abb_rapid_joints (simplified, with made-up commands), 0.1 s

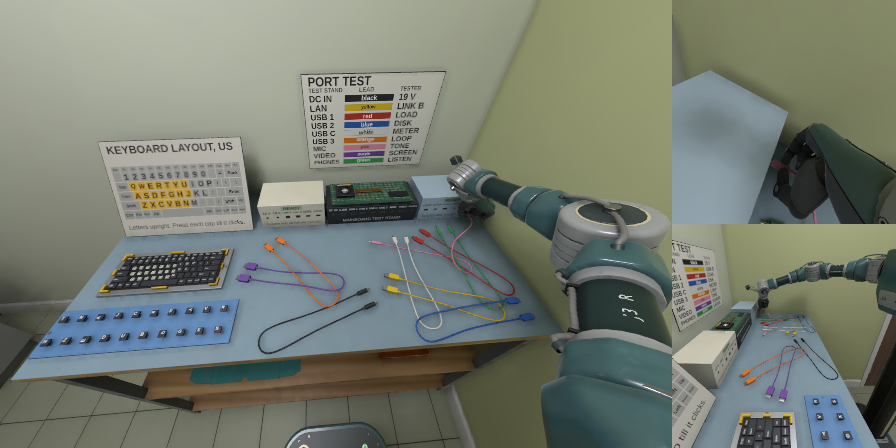R joints 87 45 -110 52 -118 72 -66, 666 -499 40, 18 -1 -98, -5 -100 0, 0, tips 18 36 106, 19 54 108, 6 45 63, -11 43 55, -22 42 50. Torso joints 665. Base. Head -4 45. Camera 135 -11 568, 70 -5 -71, -7 -100 0
MoveAbsJ [87.4,45.4,-109.9,51.7,-118.3,72.0,-66.1], v10, fine, tool0;
g_MoveTo 0.0;
Set_thumb [17.5,35.8,106.2];
Set_index [18.9,54.0,108.1];
Set_middle [6.3,45.3,62.8];
Set_ring [-10.5,43.3,55.4];
Set_little [-21.9,41.7,50.4];
Set_torso [664.7];
Set_base [0.0,0.0,0.0];
Set_head [-4.0,45.0];

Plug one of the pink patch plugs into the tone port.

MoveAbsJ [87.0,43.8,-109.6,49.2,-117.7,72.7,-65.9], v100, fine, tool0;
g_MoveTo 0.6;
Set_thumb [18.1,43.9,102.2];
Set_index [20.9,43.9,102.1];
Set_middle [6.3,45.3,62.9];
Set_ring [-10.8,43.6,54.9];
Set_little [-21.5,41.7,50.5];
Set_base [-0.1,-0.2,0.0];
